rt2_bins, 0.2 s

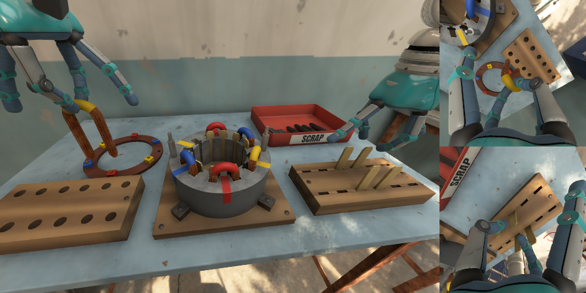R 434 -309 951, 0 -1 -100, -99 -12 0, 25, tips 0 -19 123, 96 0 109, 0 19 123, -94 0 110. L 386 205 1046, 0 0 -100, -99 -17 0, 7, tips 0 10 122, 76 0 121, 0 -11 123, -76 0 122. Base. Head 0 36. Camera 164 0 1128, 81 0 -58, 0 -100 0

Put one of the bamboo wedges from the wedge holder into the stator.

0 127 128 127 128 129 128 204 128 128 128 128 128 128 128 128 128 128 128 128 134 115 144 127 128 151 255 128 128 128 128 128 128 128 128 128 128 128 128 128 128 128 128 128
